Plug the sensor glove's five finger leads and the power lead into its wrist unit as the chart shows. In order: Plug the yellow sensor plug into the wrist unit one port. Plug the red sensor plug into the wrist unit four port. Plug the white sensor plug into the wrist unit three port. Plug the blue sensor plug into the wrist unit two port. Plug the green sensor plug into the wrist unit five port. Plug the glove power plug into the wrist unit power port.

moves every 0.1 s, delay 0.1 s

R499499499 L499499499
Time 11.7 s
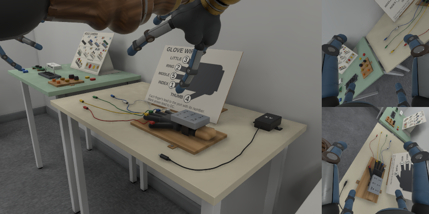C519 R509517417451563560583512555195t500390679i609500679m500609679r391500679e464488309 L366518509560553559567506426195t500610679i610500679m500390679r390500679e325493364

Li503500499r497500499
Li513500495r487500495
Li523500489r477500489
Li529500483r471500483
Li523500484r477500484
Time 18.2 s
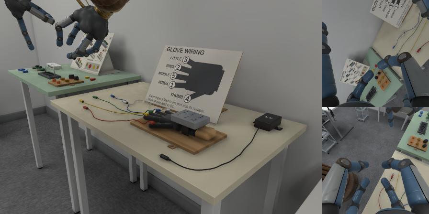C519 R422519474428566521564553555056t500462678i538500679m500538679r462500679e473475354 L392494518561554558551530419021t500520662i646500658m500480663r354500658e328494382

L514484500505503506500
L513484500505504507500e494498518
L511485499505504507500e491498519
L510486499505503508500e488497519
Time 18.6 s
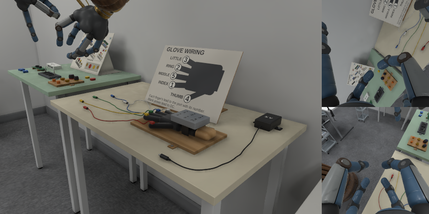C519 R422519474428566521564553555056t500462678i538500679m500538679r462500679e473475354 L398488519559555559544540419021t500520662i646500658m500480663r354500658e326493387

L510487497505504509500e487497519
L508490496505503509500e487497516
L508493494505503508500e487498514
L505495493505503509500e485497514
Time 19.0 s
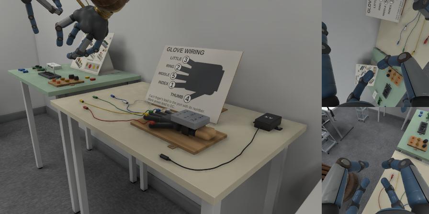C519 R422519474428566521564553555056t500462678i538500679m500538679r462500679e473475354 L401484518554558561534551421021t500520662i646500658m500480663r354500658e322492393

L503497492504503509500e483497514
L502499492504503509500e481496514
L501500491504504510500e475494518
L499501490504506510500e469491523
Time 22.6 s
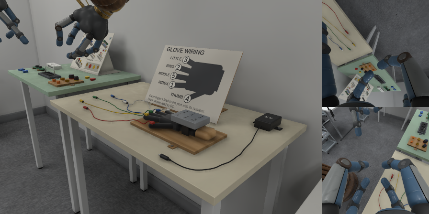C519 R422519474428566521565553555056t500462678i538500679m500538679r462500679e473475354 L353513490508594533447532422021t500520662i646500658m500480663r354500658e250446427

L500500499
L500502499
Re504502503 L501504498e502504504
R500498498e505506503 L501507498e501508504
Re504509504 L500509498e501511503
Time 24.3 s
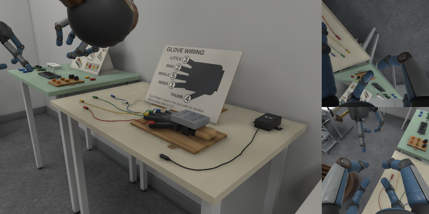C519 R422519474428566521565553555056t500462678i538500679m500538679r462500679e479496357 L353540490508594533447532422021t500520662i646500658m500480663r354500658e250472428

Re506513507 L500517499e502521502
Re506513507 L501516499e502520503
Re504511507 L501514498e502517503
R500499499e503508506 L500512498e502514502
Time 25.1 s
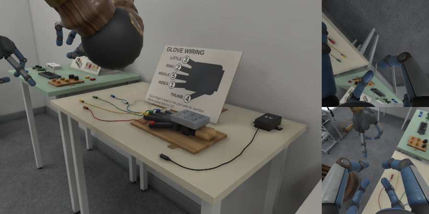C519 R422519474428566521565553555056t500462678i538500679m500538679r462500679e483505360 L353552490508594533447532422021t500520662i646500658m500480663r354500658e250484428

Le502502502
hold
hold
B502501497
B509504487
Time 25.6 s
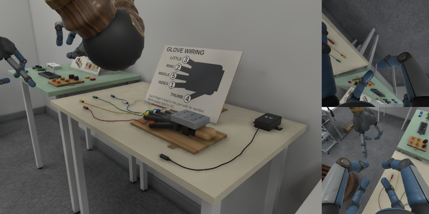C519 R422519474428566522565553555056t500462678i538500679m500538679r462500679e483505360 L353552490508594533447532422021t500520662i646500658m500480663r354500658e251485429

B520508472
B531511457
B538513448
R503502501 B540514445
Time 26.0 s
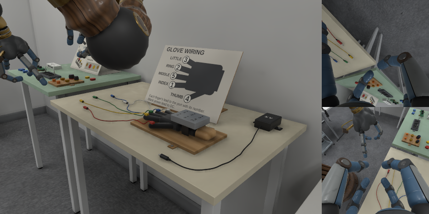C519 R438519478430566529570553548056t500462678i538500679m500538679r462500679e489505359 L371552501512594532440533427021t500520662i646500658m500480663r354500658e267485454

B538513447
B532511455
L498496495 B522508468
B510504484
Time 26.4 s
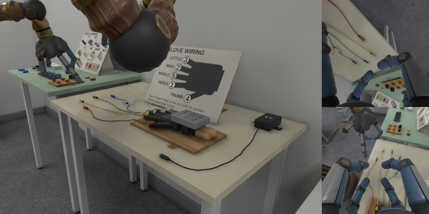C519 R465520482435566538576553537056t500462678i538500679m500538679r462500679e496505355 L402553515516594530429532437021t500520662i646500658m500480663r354500658e288485480

hold
hold
hold
hold
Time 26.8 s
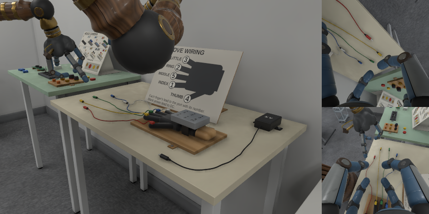C519 R466519481436566540577553536056t500462678i538500679m500538679r462500679e496505355 L404552515517594530429533438021t500520662i646500658m500480663r354500658e289485481

hold
hold
hold
hold
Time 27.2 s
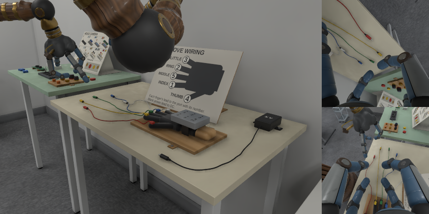C519 R467519482436566539576553536056t500462678i538500679m500538679r462500679e496505355 L405552515517594530429532438021t500520662i646500658m500480663r354500658e289485482

hold
L501499504498500502500
L504499511494500503500
L507500519490500506500
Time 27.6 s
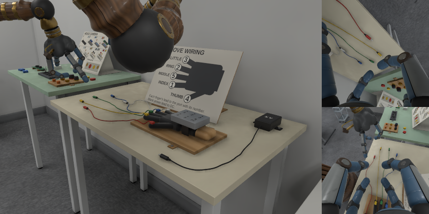C519 R467519481436566540577553536056t500462678i538500679m500538679r462500679e496505355 L404552517515595528428530437021t500520663i646500658m500480663r354500658e292484484

L507502524486500508500
L508507525484501509500
L507514522485501508500
L505521515491500505500
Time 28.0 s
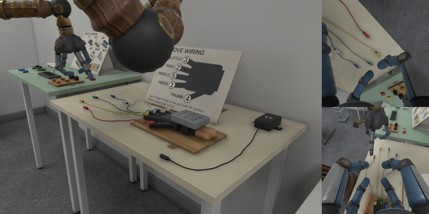C519 R467519482436566539577553536056t500462678i538500679m500538679r462500679e496505355 L407555527504600506425507434021t500520662i646500658m500480663r354500658e306480496

L503524508496500502500
L501518502
L500509499
Le503499502
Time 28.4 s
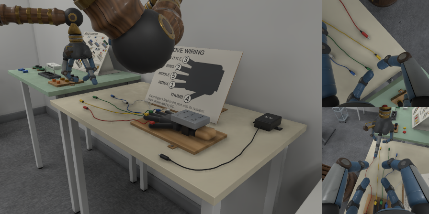C519 R467519481436566539577553536056t500462678i538500679m500538679r462500679e496505355 L408564530500600499425500434021t500520663i646500658m500480663r354500658e310482496

hold
L500499499
hold
L500500499
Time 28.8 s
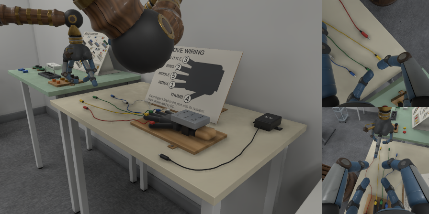C519 R467519481436566539577553536056t500462678i538500679m500538679r462500679e496505355 L408565530501600500425500434021t500520663i646500658m500480663r354500658e310482496

L500505499
L500514499
L500527499500499501500
L500538500
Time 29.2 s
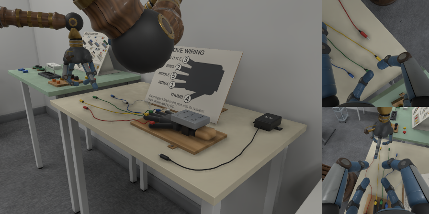C519 R467519481436566539577553536056t500462678i538500679m500538679r462500679e496505355 L408572530500600499426500433021t500520663i646500658m500480663r354500658e312484495

L500541500501499500500e511514493
L500538499e510512494
L500527499
L500516498
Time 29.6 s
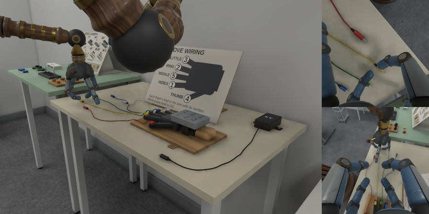C519 R467519481436566539577553536056t500462678i538500679m500538679r462500679e496505355 L409588530500600500426499433021t500520663i646500658m500480663r354500658e315490492

L499507499
L500503498
hold
L500499499
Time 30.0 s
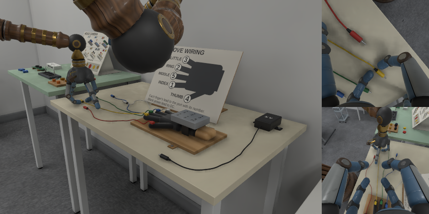C519 R467519481436566539577553536056t500462678i538500679m500538679r462500679e496505355 L409590530500600500426500433021t500520663i646500658m500480663r354500658e316491491

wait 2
Lt500498500m500503500
L500498499t500495500m500505500
Lm500505500
Lt500495500m500505500
Lt500495501m500505500
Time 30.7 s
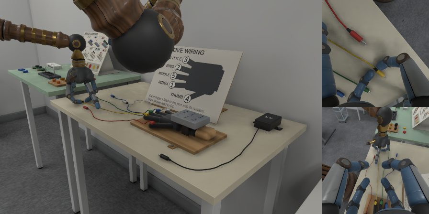C519 R467519481436566539577553536056t500462678i538500679m500538679r462500679e496505355 L409590531500600500426500433012t500516663i646500658m500484663r354500658e316491491

Lm500505500
Lt500495500m500506500
Lt500495499m500506499
Lt500499499m500502498
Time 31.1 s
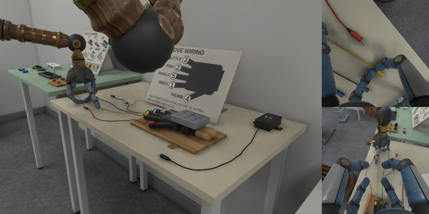C519 R467519481436566539577553536056t500462678i538500679m500538679r462500679e496505355 L409590530500600500426500433002t500511664i646500658m500489664r354500658e316491491

Lt500498497i497500503m500505495r503500503
Lt500496495i492500506m500507493r508500506
hold
L501498498t500497498i492500506m500504497r508500506
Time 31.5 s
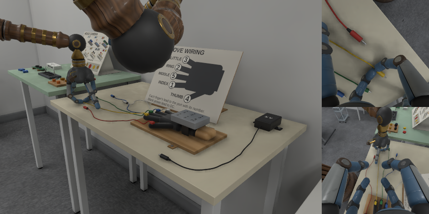C519 R467519481436566539577553536056t500462678i538500679m500538679r462500679e496505355 L409590531500600500426500433000t500510662i640500662m500490662r360500662e316491491

L502498497i492500506r508500506
L504497495i492500505r508500505
L507497490i492500505m500505497r508500505
L510498487t500497498i492500505r508500505
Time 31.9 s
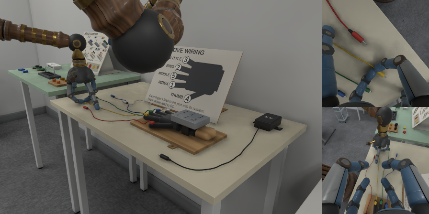C519 R467519481436566539577553536056t500462678i538500679m500538679r462500679e496505355 L410589529500600500426500432000t500510662i631500668m500491662r368500668e316491491

L512499485i494500504r507500504
L512500486t500496497i493500504m500506496r507500504
L509502489i494500503m500507495r507500504
L506503492t500495496
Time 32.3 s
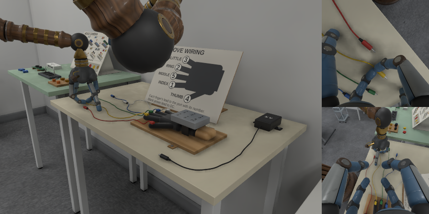C519 R467519481436566539577553536056t500462678i538500679m500538679r462500679e496505355 L415589524500600500426500432000t500510662i623500673m500491662r372500670e319493491

Li497500502m500508494r507500504
Lt500494496i497500502m500509494
Li497500502r508500505
hold
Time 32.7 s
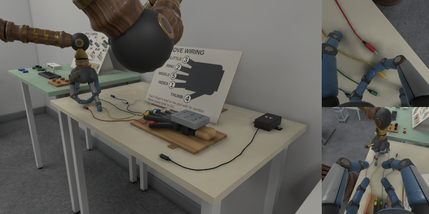C519 R466519481436566539577553536056t500462678i538500679m500538679r462500679e496505355 L415589524501600499426500432000t500510662i620500675m500491662r372500670e319493491

Lt500496497m500507495r506500503
L502504496t500499499i499500500m500502498r502500501
Lt500501500i501500500m500499500r501500500
L502504496t500502500m500498500r501500500
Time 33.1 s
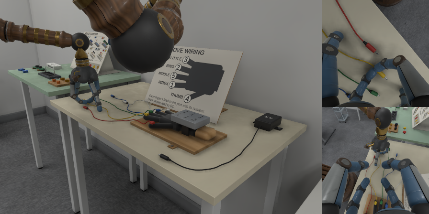C519 R467519481436566539577553536056t500462678i538500679m500538679r462500679e496505355 L416589523501600499426500432000t500510663i618501676m500491663r370500669e319493491

L501504496t500502500m500498500r501500501
L499504498t500503500m500497500
L497504501t500506500i505499497m500494500r499500500e504497504
L493504506t500508500i511499494m500491500r494499496
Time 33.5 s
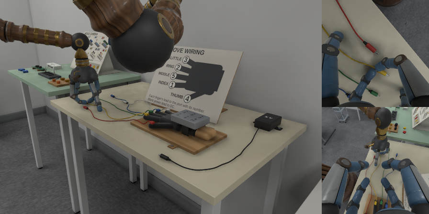C519 R467519481436566539577553536056t500462678i538500679m500538679r462500679e496505355 L415589524501600499426500432007t500514663i620501675m500488662r370501670e319493491

L488504511i521499486r489499492
L486503513t500504500i517499489m500495501r487499490
L487501513i515499489r489500492
L490499509i510500492r492500494
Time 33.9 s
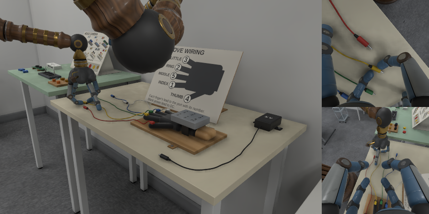C519 R467519482436566539577553536056t500462678i538500679m500538679r462500679e496505355 L410590529500600500426500433021t500521663i641500662m500480663r357500660e317492491

L494498505i505500496m500499500r497500498
hold
L499499500
hold
hold
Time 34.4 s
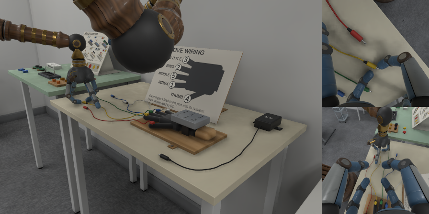C519 R467519481436566539577553536056t500462678i538500679m500538679r462500679e496505355 L409590531500600500426500433022t500521663i646500657m500479663r354500658e316491491

L496499499500493500500t500497500m500503500
L493499498500486500500t500495500m500505500
L494499498500484500500m500505500e499506494
L498499499501486500500t500495500m500505500e502504497
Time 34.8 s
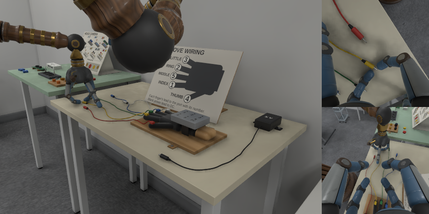C519 R467519481436566539577553536056t500462678i538500679m500538679r462500679e496505355 L406590531500600500438500421014t500517663i646500657m500483663r354500658e314493489

L500499499501491500500t500495500m500505500
Lt500495500m500505500
Lt500495500m500505500
Lt500495500m500505500
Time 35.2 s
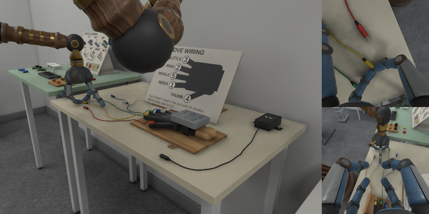C519 R467519481436566539577553536056t500462678i538500679m500538679r462500679e496505355 L407590531500600501445501417002t500511663i646500657m500489663r354500658e314494488

Lt500495500m500505500
Lt500499498i499500501m500503497r501500500
Lt500497497i497500503m500507495r503500503
Lt500496497i495500505m500507495r506500505
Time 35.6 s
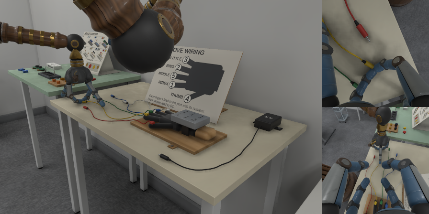C519 R467519481436566539577553536056t500462678i538500679m500538679r462500679e496505355 L406590531500600501445501417000t500508662i645500658m500492662r355500659e314494488

Li492500506m500507496r508500506
Lt500496498i491500507m500505497r509500507
Lr504500503
Lt500496497i495500503m500506495r502500501
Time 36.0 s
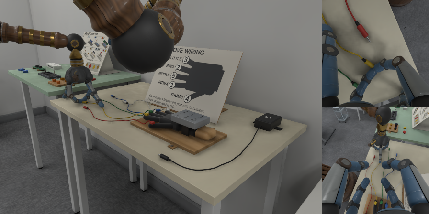C519 R467519481436566539577553536056t500462678i538500679m500538679r462500679e496505355 L407590531500600500445501417000t500507663i636500666m500492663r366500667e314494488

Li495500503m500507495r502500502
Lt500495496i495500504m500508494r503500502
L499500499500500501500m500509493r503500502
L499498499t500494495i495500503m500510492r505500503
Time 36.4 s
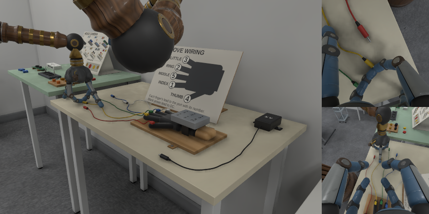C519 R467519481436566539577553536056t500462678i538500679m500538679r462500679e496505355 L407589531501600500445500417000t500507663i634500668m500492663r366499668e314494488

L500493499t500493495m500511492r506501504
L501487498r506501504
L502477496t500494495m500510492r506500504
L506466493t500496496i504500498m500507494
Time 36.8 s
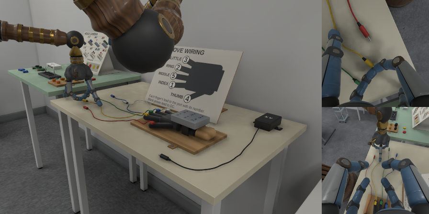C519 R467519482436566539577553536056t500462678i538500679m500538679r462500679e496505355 L407584530500600500445500417000t500507663i624500674m500492663r373500672e313493489

L510461489498500497500m500507495r502500501e497491506
L514461485494500492500t500495496m500508494e493495502
L517464482492499488500m500509493e492502495
L520469479490499485500t500494495m500510492r501500500e493508490
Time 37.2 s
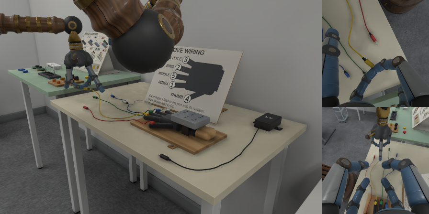C519 R467519481436566539576553536056t500462678i538500679m500538679r462500679e496505355 L413568524511599494445501416000t500507663i629500671m500492663r375500673e309491489

L522473476489499484500t500493495i499500500r502500501e495511487
L524476475489499484500r503500501
L526479473489499484500i498500501r504500502
L527481472489499484500i495500503
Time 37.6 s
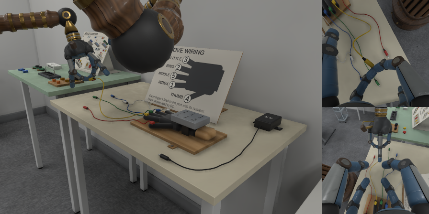C519 R467519481436566539577553536056t500462678i538500679m500538679r462500679e496505355 L425557513533592479447500415000t500507663i627500672m500492663r379500675e307497482

L527484472489499484500i494500503r504500502
L526487473490499484500e506520480
L522490477492500487500e506516484
L515493483495500491500i496500502r502500500e506511489
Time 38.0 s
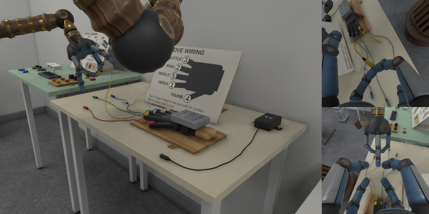C519 R467519481436566539577553536056t500462678i538500679m500538679r462500679e496505355 L436551502552579467447500415000t500507663i621500675m500492663r382500677e309505473

L509496490497500495500t500494495
Lt500496496i496500502m500507494r502500501
Lt500497497i499500500m500505496r499500499
Li502500499r496500498
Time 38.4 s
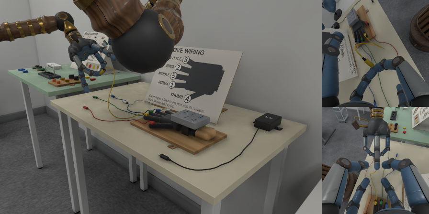C519 R467519481436566539577553536056t500462678i538500679m500538679r462500679e496505355 L439550500556576465447500415000t500507663i617500677m500492663r384500677e310507472

Li504500498r494500497
Ri499500500m500499500r501500500 Li504500498
R498502500t500504500i495500500m500495500r505500500 Li503500498r496500498
R494506502
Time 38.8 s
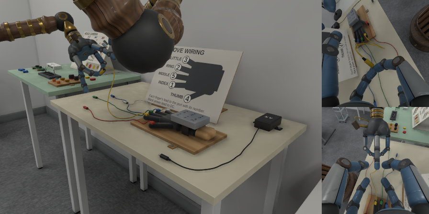C519 R466520482436566539577553536054t500463678i536500679m500536679r464500679e496505356 L439550500556576465447500415000t500508663i621500675m500492663r378500674e310507472

R487513507i495500500m500495500r505500500
R481521512t500504501i495500500m500495500r505500500
R475528516500501500500i495500500m500495500r505500500 Li501500499
R470532519t500504500i495500500m500495500r505500500
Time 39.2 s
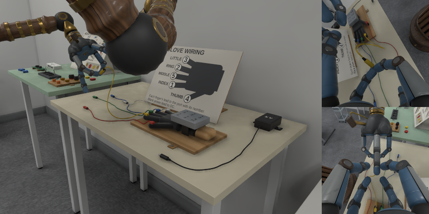C519 R459529487435566539576554536043t500468679i530500679m500530679r470500679e491507359 L439550500556576465447500415000t500508663i622500674m500492663r377500673e310507472

R469532518501501500500t500506500i495500500m500495500r505500500 Lr499500500
R471530517i495500500m500495500r505500500e488503511 Li500500501r501500501
R479523512t500505500i495500500m500495500r505500500 Li500500501r501500500
R487514507t500506500i494500500m500495500r505500500 L500499498r501500500
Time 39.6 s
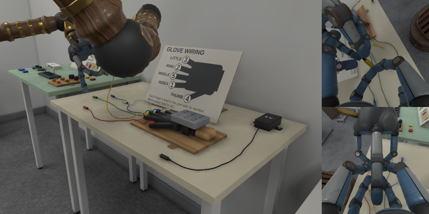C519 R446542495435565539576554536031t500474679i525500679m500525679r475500679e486509363 L439550500556576465447500415000t500508663i623500674m500492663r378500674e310507472

R493506503t500506500i494500500m500494500r506500500 Lr499500499
R497502501t500505500i494500500m500494500r506500500 Li500500499
R499501500t500506500i494500500m500494500r506500500
Rt500506500i494500500m500494500r506500500
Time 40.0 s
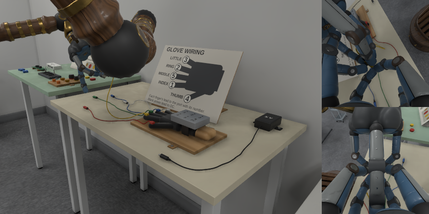C519 R444544496436565540577553536018t500481679i518500680m500518679r482500679e484509364 L439550500556576465447500415000t500508663i622500674m500492663r377500673e310507471

Rt500506499i494500499m500494499r506500499
Rt500506499i493500499m500494499r506500499
Rt500505500i498500499m500498499
Rt500505497i491500495m500491495r509500495
